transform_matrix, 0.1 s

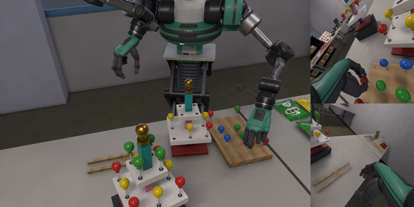R 506 -189 323, 6 6 -100, 70 -71 0, 45, tips 15 17 125, 23 77 125, 7 77 125, -10 41 66, -22 39 59. L 578 285 92, 2 3 -100, -92 38 0, 18, tips 15 -29 124, 24 -60 125, 6 -64 125, -10 -41 65, -21 -39 59. Base. Camera 1322 111 754, -80 -20 -56, -21 98 -6
right matrix: 0.711 0.701 0.063 0.506 0.698 -0.714 0.060 -0.189 0.087 0.001 -0.996 0.323; gripper: 0.045; thumb: 0.015 0.017 0.125; index: 0.023 0.077 0.125; middle: 0.007 0.077 0.125; ring: -0.010 0.041 0.066; little: -0.022 0.039 0.059
left matrix: -0.384 -0.923 0.016 0.578 -0.923 0.384 0.035 0.285 -0.039 -0.002 -0.999 0.092; gripper: 0.018; thumb: 0.015 -0.029 0.124; index: 0.024 -0.060 0.125; middle: 0.006 -0.064 0.125; ring: -0.010 -0.041 0.065; little: -0.021 -0.039 0.059
base: 0.000 0.000 0.000

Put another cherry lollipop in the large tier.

right matrix: 0.711 0.700 0.063 0.506 0.698 -0.714 0.060 -0.188 0.087 0.001 -0.996 0.323; thumb: 0.015 0.017 0.124; index: 0.024 0.076 0.126; ring: -0.010 0.041 0.065; little: -0.021 0.039 0.059
left matrix: -0.384 -0.923 0.016 0.578 -0.923 0.384 0.035 0.285 -0.038 -0.001 -0.999 0.097; gripper: 0.002; thumb: 0.017 -0.042 0.121; index: 0.023 -0.054 0.124; middle: 0.006 -0.059 0.123; ring: -0.010 -0.041 0.063; little: -0.021 -0.039 0.056
